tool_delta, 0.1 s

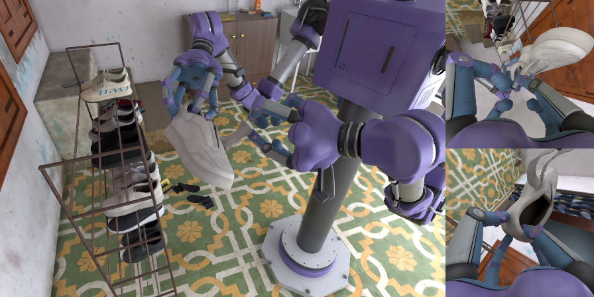R -80 359 555, -13 53 -83, -70 -64 -30, 63, tips 0 -41 178, -5 0 172, 0 42 177, -36 0 176. L 70 333 454, -75 35 56, -42 40 -81, 15, tips 0 0 178, 34 0 132, 0 -34 132, -34 0 132. Camera 1562, 1 64 77, 100 -1 0

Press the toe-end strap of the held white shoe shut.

R500500500500501500486t500523489i486498489m497469485r525499487 L466509501500500500499t500499500i500500500m500499501r500500500
